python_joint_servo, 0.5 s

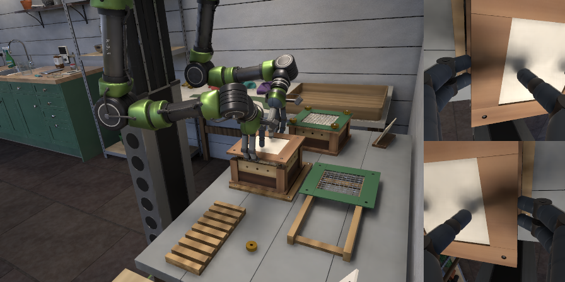R joints -17 -19 119 52 -82 107, 325 -23 135, 0 25 -97, 1 -97 -25, 52, tips 0 -36 146, 12 33 147, -12 33 147. L joints 8 -22 120 56 -100 93, 324 128 134, 1 -26 -97, 2 -96 26, 52, tips 0 36 146, 12 -33 147, -12 -33 146. Torso joints 788. Base. Camera 702 -812 565, -52 75 -40, 84 53 -10
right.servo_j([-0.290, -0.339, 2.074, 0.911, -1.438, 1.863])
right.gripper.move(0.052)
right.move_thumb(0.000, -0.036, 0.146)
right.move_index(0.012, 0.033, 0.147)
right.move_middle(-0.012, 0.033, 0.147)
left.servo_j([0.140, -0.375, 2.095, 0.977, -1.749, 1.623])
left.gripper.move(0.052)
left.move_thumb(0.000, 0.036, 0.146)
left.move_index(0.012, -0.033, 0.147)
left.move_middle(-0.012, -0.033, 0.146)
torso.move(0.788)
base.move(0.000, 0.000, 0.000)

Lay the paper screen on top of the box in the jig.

right.servo_j([-0.296, -0.338, 2.036, 0.924, -1.407, 1.833])
right.gripper.move(0.037)
right.move_index(0.012, 0.022, 0.145)
right.move_middle(-0.012, 0.021, 0.144)
left.servo_j([0.133, -0.377, 2.058, 0.982, -1.722, 1.597])
left.gripper.move(0.037)
left.move_index(0.012, -0.021, 0.144)
left.move_middle(-0.012, -0.020, 0.144)
